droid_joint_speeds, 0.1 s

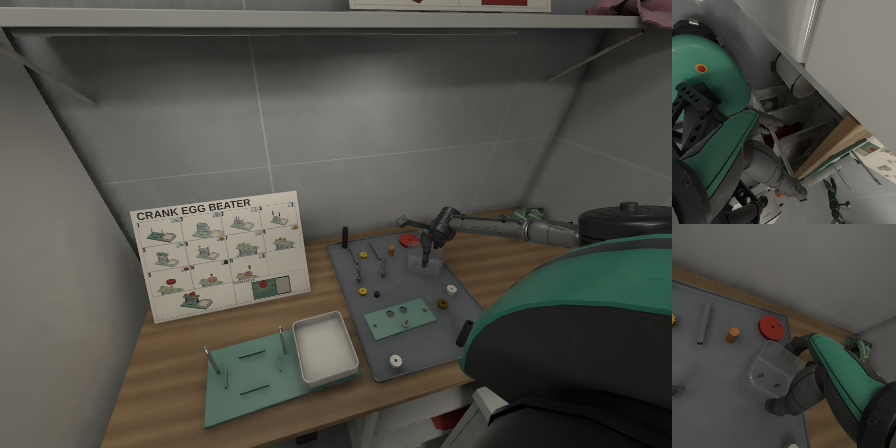R joints 37 75 -65 71 47 -39 69, 440 -632 925, -1 -1 -100, 66 -76 0, 71, tips 15 4 125, 23 89 126, 6 89 125, -10 40 64, -21 39 58. L joints -24 19 12 78 96 -72 61, 275 231 834, 37 -91 18, -12 15 98, 96, tips 15 12 123, 21 -106 124, 4 -106 125, -13 -107 122, -28 -104 102. Torso joints 427. Base. Head -34 36. Camera 74 -49 1502, 67 -45 -59, -56 -83 0

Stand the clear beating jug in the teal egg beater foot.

[0.07, 0.29, 0.09, 0.35, 0.17, -0.18, -0.13, 0.42, 0.000, 0.000, 0.000, 0.000, 0.000, 0.000, 0.000, -0.009, 0.000, 0.000, -0.001, -0.011, 0.000, 0.000, 0.000, 0.00, 0.00, 0.01, 0.00, 0.01, -0.01, -0.01, 0.00, 0.000, 0.000, 0.000, 0.000, 0.000, 0.000, 0.000, 0.000, 0.000, 0.000, 0.000, 0.000, 0.000, 0.000, 0.000, 0.000, 0.000, 0.000, 0.00, 0.00, 0.00]
